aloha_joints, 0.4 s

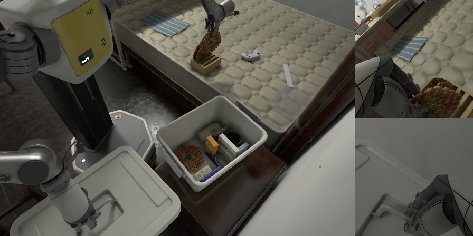R joints 76 109 -98 134 -135 54 -90, 413 -456 350, 0 0 -100, 89 -45 0, 3, tips 17 39 134, 26 58 136, 7 59 135, -11 47 60. L joints 45 94 -78 101 77 -89 161, 401 703 286, 0 1 -100, 75 -66 0, 3, tips 17 -38 134, 26 -58 135, 7 -58 136, -11 -46 60. Torso joints 622. Base. Camera 689 -494 993, -24 56 -79, 91 41 1
[0.790, 1.638, -1.361, 1.755, 1.346, -1.551, 2.802, 0.03, 0.017, -0.038, 0.134, 0.026, -0.058, 0.135, 0.007, -0.058, 0.136, -0.011, -0.046, 0.060, 1.319, 1.909, -1.714, 2.341, -2.358, 0.940, -1.577, 0.03, 0.017, 0.039, 0.134, 0.026, 0.058, 0.136, 0.007, 0.059, 0.135, -0.011, 0.047, 0.060, 0.622, 0.000, 0.000, 0.000]

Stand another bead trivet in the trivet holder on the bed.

[0.742, 1.527, -1.364, 1.479, 1.450, -1.533, 2.824, 0.00, 0.016, -0.055, 0.128, 0.025, -0.051, 0.133, 0.006, -0.049, 0.132, -0.011, -0.046, 0.061, 1.320, 1.911, -1.713, 2.342, -2.355, 0.940, -1.580, 0.00, 0.011, 0.059, 0.127, 0.023, 0.047, 0.131, 0.006, 0.053, 0.132, -0.011, 0.047, 0.060, 0.622, 0.000, 0.000, 0.000]
